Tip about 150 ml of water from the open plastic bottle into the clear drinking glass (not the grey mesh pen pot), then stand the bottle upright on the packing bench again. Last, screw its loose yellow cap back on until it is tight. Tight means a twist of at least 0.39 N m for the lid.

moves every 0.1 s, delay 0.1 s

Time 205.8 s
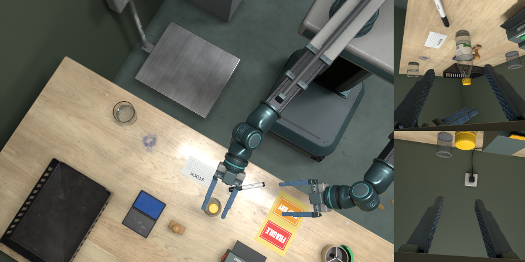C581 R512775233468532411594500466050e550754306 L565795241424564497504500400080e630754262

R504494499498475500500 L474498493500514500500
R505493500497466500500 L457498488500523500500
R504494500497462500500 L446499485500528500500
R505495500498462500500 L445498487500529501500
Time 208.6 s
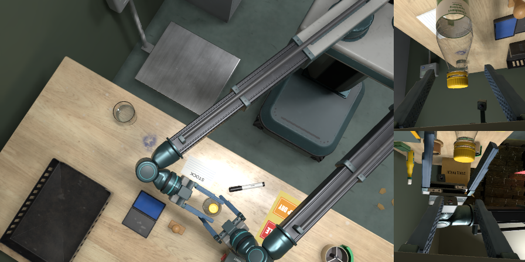C581 R516783234582529451551500586050e485764279 L511806236448565555427500432080e562764219

R501522501e500521499 L501523500e498521499
R501522500e500521499 L501522500e499521499
R502522500e500521499 L501522501e499521499
R502520501e500521499 L501520501e500521499
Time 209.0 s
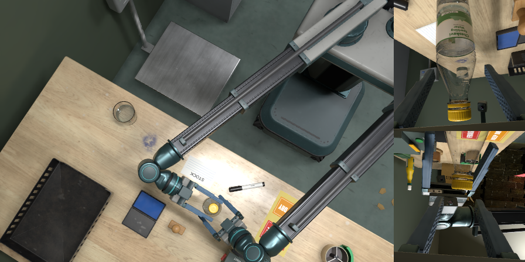C581 R515793234582529451551500586050e485774279 L511816236448566555427500432080e562774219

R501514501e499521500 L502515500e501521497
R501506500e498512500 L502507500e501512497
hold
R502497501
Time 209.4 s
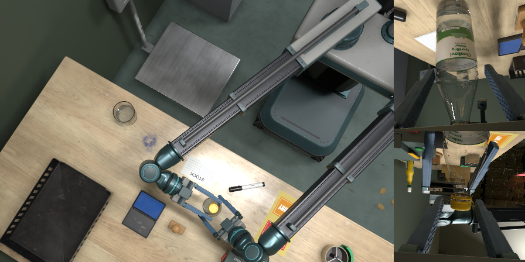C581 R515798234583527451551500586050e485780279 L511821236448564556427500432080e563780218

hold
hold
R501499501500500501460 L502498500500500500495
R501500502501500501460 L504498500500501500500
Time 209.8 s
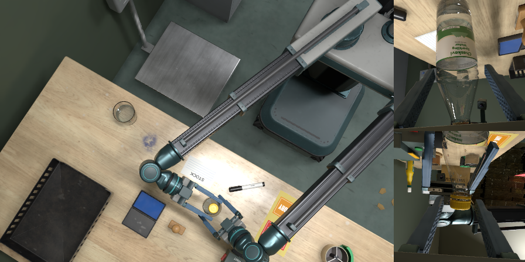C581 R516798234582528451551500586050e485780279 L511821236448564556427500432080e563780218

R501499502501500501460
R501498501 L502497501500500500495
R501498500500500500462
L501498500500500500495
